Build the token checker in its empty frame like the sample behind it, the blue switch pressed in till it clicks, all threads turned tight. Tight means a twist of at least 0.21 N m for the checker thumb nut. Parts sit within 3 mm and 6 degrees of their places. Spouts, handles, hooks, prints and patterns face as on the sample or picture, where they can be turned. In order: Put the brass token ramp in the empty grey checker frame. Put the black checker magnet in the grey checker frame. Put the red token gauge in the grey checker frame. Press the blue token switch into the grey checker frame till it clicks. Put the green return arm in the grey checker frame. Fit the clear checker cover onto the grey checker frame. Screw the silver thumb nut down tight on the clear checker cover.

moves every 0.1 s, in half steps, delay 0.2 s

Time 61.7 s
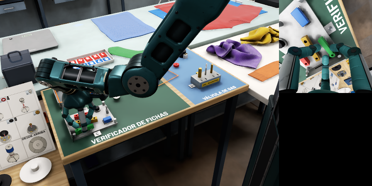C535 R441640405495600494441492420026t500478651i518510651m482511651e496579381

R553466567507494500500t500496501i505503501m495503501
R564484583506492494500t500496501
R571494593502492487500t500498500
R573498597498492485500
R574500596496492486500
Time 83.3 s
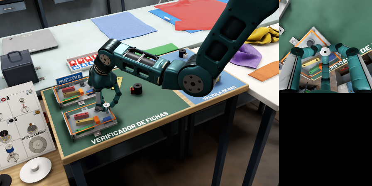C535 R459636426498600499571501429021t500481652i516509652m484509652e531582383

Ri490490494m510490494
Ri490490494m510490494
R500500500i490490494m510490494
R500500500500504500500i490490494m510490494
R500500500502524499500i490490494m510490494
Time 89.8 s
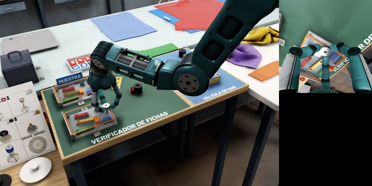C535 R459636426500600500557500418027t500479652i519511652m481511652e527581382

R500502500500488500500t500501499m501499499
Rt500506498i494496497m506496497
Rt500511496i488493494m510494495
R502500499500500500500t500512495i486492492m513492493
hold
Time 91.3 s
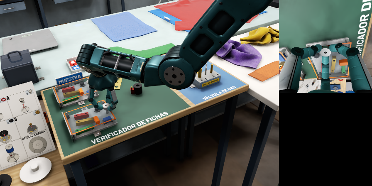C535 R459637426496600501467500405021t500481652i516509652m483510652e519576383

R499500498496618505500
R500500500496618505500
R498500501493618504500
R498500501493618504500
R498500501493618504500
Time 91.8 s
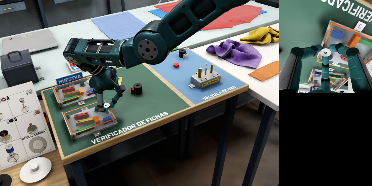C535 R459637426495600504402495481021t500482652i516509652m483510652e504563392

R501500502493618504500
R501500502493618504500
R501500502493618504500
R501500502493618504500
R501500502494616506500
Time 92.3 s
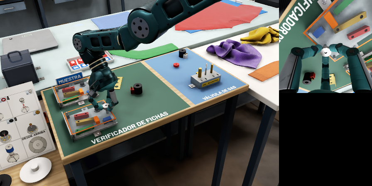C535 R459637426495600503435495576021t500482652i516510652m483510652e501554403

R501502502495618503500
R501502502494618501500
R503500501494618501500
R503500501496618500500
R503502501497618499500
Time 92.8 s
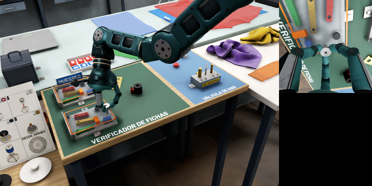C535 R459637426497600502533499594021t500482652i517510652m483510652e516568401

R503502501497618499500
R504500500500618500500
R503500498499620498500t500509496m512493494
R502500499500604500500t500505498i494497497m506496497
R502500499502580499500t500501500i500500501m499500500
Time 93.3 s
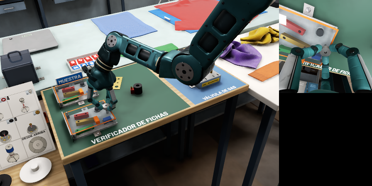C535 R459637426500600500598500519021t500481652i517510652m483510652e528579391

R502500499503536501500t500499500i501500500
R502500499503486501500t500498500i501501500m499501500
R503502498503438501500t500498499i501501499m498501499
R503502501503406501500t500497500i503501500m497502500
R501500502504388502500t500496500i504503500
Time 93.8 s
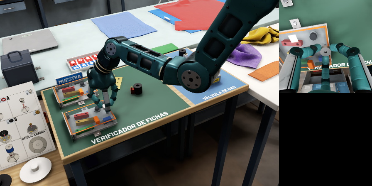C535 R459637426500600499599500485026t500479653i519511653m482510652e531582386

R499498503505382504500t500496500m497502501
R498498501505382504500i502501500
R498498501505382501500t500499500
R498500501504382500500
R500500500506382499500
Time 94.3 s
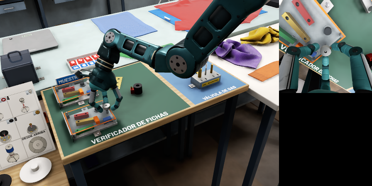C535 R459637426497600502566501575035t500474652i522513653m478513652e525576395

R500498500506384499500
R500498500506382499500
R499498498505382497500
R499500498505382497500
R499500498505384497500
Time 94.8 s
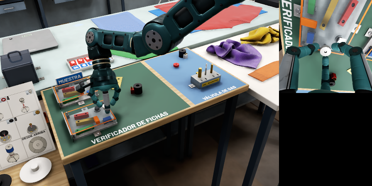C535 R460637426495600503468495595035t500474652i522513653m478513652e510562403

R499500498507382496500
R499498498507382496500
R501500497507382496500
R502500499507384496500
R502500499506384494500
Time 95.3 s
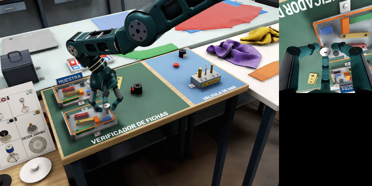C535 R459637426494600502402494519035t500474652i522513653m478513652e500554400

R500500500506382494500
R500502500506382494500
R502502499504382495500
R502500499503384494500
R502500499501382495500
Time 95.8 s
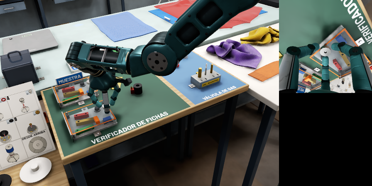C535 R459637426496600502434499425035t500474652i522513653m478513652e509569388

R502500499501382495500i499500500
R503500501501384497500t500505500i496497500m504498500
R500500500501384497500
R501500502499398498500t500505500i495497500m504498500
R501500502500418500500t500505500i495497500m504498500
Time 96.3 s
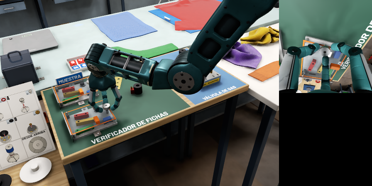C535 R459637426499600500532500405031t500476652i521512653m479512652e524579382

R499500503501448502500t500500499i495497500m504498500
Rt500499500i499500500m501499500
Rt500505498i494497497m505497497
Rt500510497i489494494m510494495
Rt500513495i485491492m514492493
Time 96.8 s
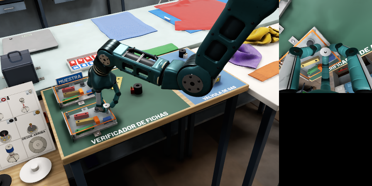C535 R459637426499600500574501433024t500479652i517510653m482510653e530582383

Rt500511495
R502500499499504498500
R502500499499524498500i485492492
R502500499500552500500
R502500499500582500500
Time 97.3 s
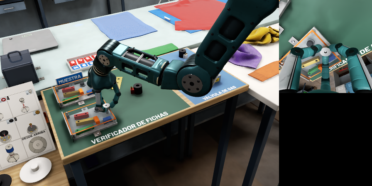C535 R459637426500600500569500428021t500481652i516509653m483510652e530582383

R503500498501604502500
R502500499501616502500
R502500499500620504500
R502500499500618504500
R502500499499618505500
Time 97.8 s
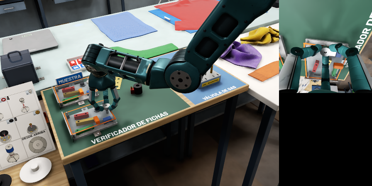C535 R459637426498600501498500400021t500481652i516509652m483510652e522579382

R502500499498618504500i486493493m513493493
R502500499496618505500
R502500499496618505500
R502498499496618505500
R500498500493616504500
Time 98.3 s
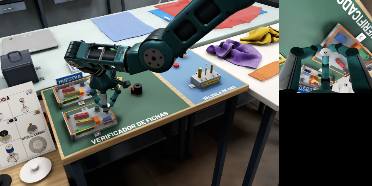C535 R459637426495600503408496462021t500481652i516509652m483510652e505564391

R500500500493616504500i486493493m514493493
R500498500493618504500i486493493m514494493
R500498500493618504500i485493493m514494493
R500500500493618504500i485493492m514494493
R500500500493618504500i485493492m514494493
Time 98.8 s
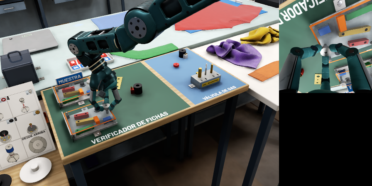C535 R459637426495600503415494552021t500481652i516510653m483510652e499553401

R500498500493618504500i484493492m514494493
R500498500495618503500i484493492m514494493
R500500500494618501500i484493492m514494493
R500500500494616501500i484493492m514495493
R500500500494616501500i484493492m514495493
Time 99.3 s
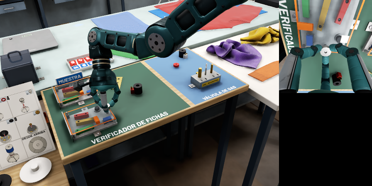C535 R459637426496600503513498599021t500481652i517510653m484510652e515567402

R500500500496618500500i484493492m514495494
R500500500496618500500i484493492m514495494
R500500500496618498500t500510496i484493492m514495494
R503500501496618498500i484493492m514495494
R502500499497612499500t500507497i489495495m510497496
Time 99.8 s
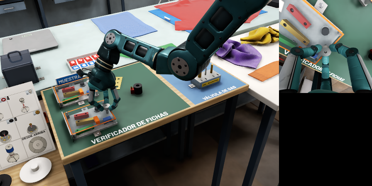C535 R459637426499600501588501548021t500481652i516510653m484509652e526577394

R502500499500592500500t500502499i497499499m503499499
R500500500500562500500t500499500i501500500m499500500
R502500499500510500500i501501500m499501500
R502500499500462500500t500498500i502501500m499501500
R503502501502420499500t500498499m498501499
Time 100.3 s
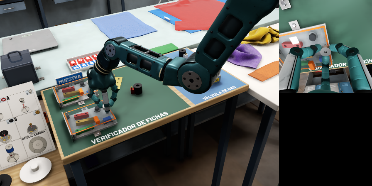C535 R459637426500600500596500473025t500479652i518510653m482510652e531582385

R501500502503394501500t500496500i505503500m496502500
R500498500502382503500t500496500
R500498500502382503500
R498500501504382502500t500499500i501501499
R498500501505382501500
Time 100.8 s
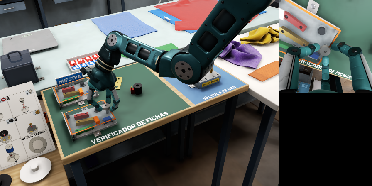C535 R460637426498600501580501559035t500474652i523513653m479512652e526577394

R498498501505382501500
R500498500504382500500
R499498498506382499500
R499498498508382498500
R499500498507384496500
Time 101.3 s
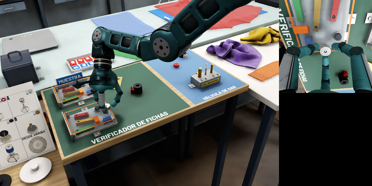C535 R460637426495600503499497600035t500474652i523513652m478513652e515567402

R499498498504384495500
R499498498504382495500
R499500498507382496500
R501502497507382496500
R502500499507382496500
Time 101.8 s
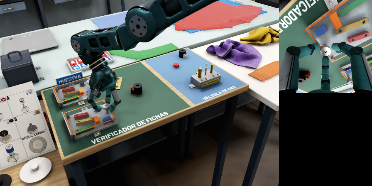C535 R459637426495600503413494549035t500474652i523513652m478513652e500552403

R500500500507382496500
R500500500506384494500
R502500499506384494500
R502500499504382495500
R502502499503382494500
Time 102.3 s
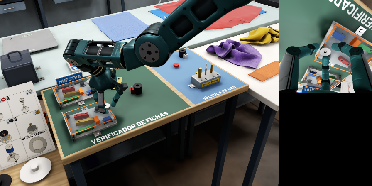C535 R459637426495600502414497449035t500474652i523513652m478513652e505564391

R502500499501382495500
R502502499501384495500
R503502501501384497500t500503500i498499500m503499500
R500502500501382497500t500504500i496498500m504498500
R501500502501388497500t500504500
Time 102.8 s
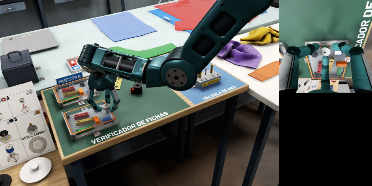C535 R459637426499600500501500400035t500474652i523513652m478513652e520577383

R499500503502408499500t500504500i496498500m504498500
R501500502500434500500t500499500i496498500m504498500
R500500500500464500500i496498500m499500500
Rt500500501i500500501m501499500
Rt500506498i495497497m506497497
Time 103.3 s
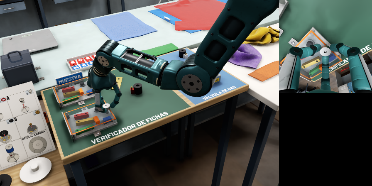C535 R459637426500600500572500431025t500478652i518510652m483510653e530582382

Rt500510496i490494494m511493494
R501500502500504500500t500510496i489493494m512493494
R501498502500524500500t500507497i492495496m509495496
R500498500500548500500
R500500500500580500500t500507497i491495496m510494495
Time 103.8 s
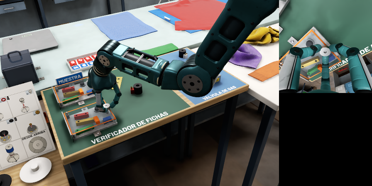C535 R459637426500600500572500431022t500480652i516509652m484509652e530582383

R500500500499604503500t500508497
R500498500500616504500i490494495m511494494
R501498502502618503500t500510496i489494495m512493494
R501498502499618503500i489494494m513493493
R503498501498618504500
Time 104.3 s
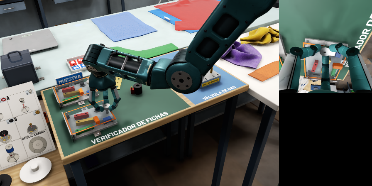C535 R459637426498600500500500400022t500480652i516509652m484509652e523579382

R503498501498618504500
R503498501498618504500
R503498501496618505500
R503496501496618505500
R503496501493618504500
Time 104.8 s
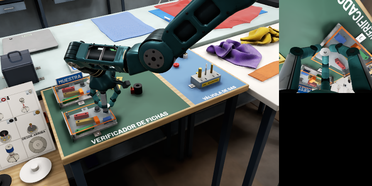C535 R459637426495600503413497450021t500480652i516509651m484509652e507567389

R503498501493618504500
R502498499493618504500
R502496499492618507500
R502496499492618507500
R502498499492618507500
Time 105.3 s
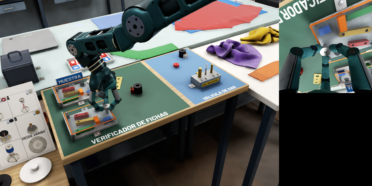C535 R459637426496600504414494550022t500480652i517510652m484509652e498552401

R502498499491620505500
R502498499493620504500
R501498497493618504500
R499498498495618503500
R499498498495620503500
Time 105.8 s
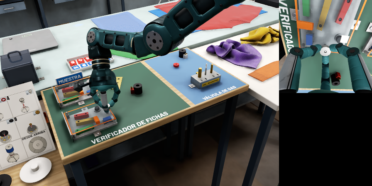C535 R459637426497600503500497600021t500480652i517510652m485509652e511563404

R499498498495620503500
R499498498498620504500
R499498498498618501500
R500498500498620501500
R500498500498616501500t500508497i491495496m509495496
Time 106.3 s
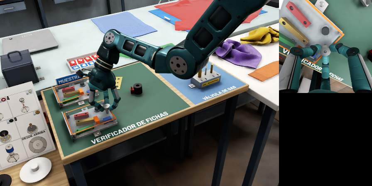C535 R460637426500600501586500550021t500480652i517510652m485509651e525576395

R498496501501596502500t500503499i497498499m503498499
R498496501503566501500t500499500i501500500m499500500
R498498501504516502500i501501500
R500498500502468503500t500498500i502501500m499501500
R500500500501426502500t500498500i502501500m499501500
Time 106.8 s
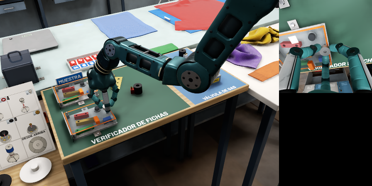C535 R459637426501600499596499473024t500478652i517510652m483510652e531582386

R500500500501400502500t500497500i503502500m497502500
R498498501504386502500t500497499
R498498501505384504500t500499500m497502500
R498498501504384502500
R500500500503386501500i501501500m498501500
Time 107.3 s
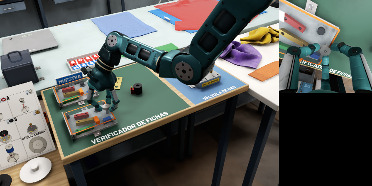C535 R460637426499600501588500547031t500474652i521512652m480511652e528579391

R498498501504386500500t500499500
R500498500505386501500t500499500m499501500
R500498500504386500500
R500500500506386499500
R497498499505384497500
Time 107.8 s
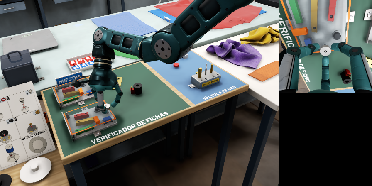C535 R460637426495600503506498600035t500474652i522513652m478513652e516568401

R499500498505384497500
R499498498507386496500
R501500497507386496500
R499498498507386496500
R501500497507386496500
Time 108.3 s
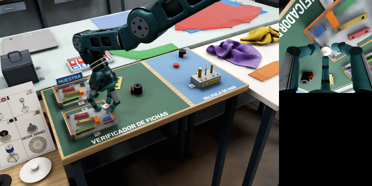C535 R459637426494600503418494557035t500474652i522513652m478513652e501553403

R501500497507386496500
R502502499506386494500
R500502500504386495500
R500500500503386494500
R502500499503386494500
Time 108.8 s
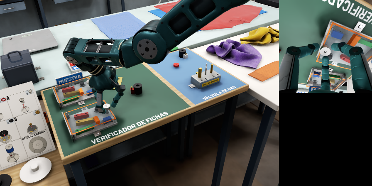C535 R459637426495600502408496460035t500474652i522513652m478513652e504562392

R502500499504386495500
R502502499502386496500
R502500499502386496500t500503500i498499500m502499500
R503502501500386496500t500505500i497498500m504498500
R501502502500390496500t500505500
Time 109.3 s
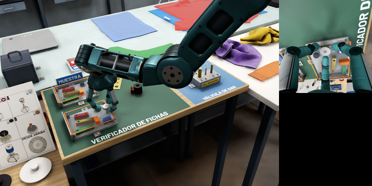C535 R459637426498600501486500401035t500474652i522513652m478513652e517576384

R499500503499408498500t500505500i497498500m504498500
R500500500500432500500t500499500i497498500m504498500
R501500502500464500500i497498500m504498500
R500500500500486500500i496498500m499500500
Rt500506498i496498498m504497497
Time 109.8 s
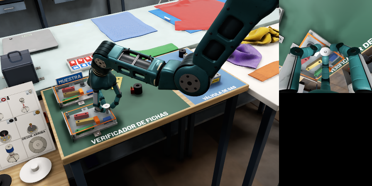C535 R459637426500600500561500421025t500478653i518511652m483510653e528581382

Rt500510497i491495495m510494495
R501500502500504500500t500515494i485491491m516491491
R500500500501522502500t500518491i479488487m521488487
R500500500501542502500t500518491i479488487m522487486
R500498500501570502500i479488487
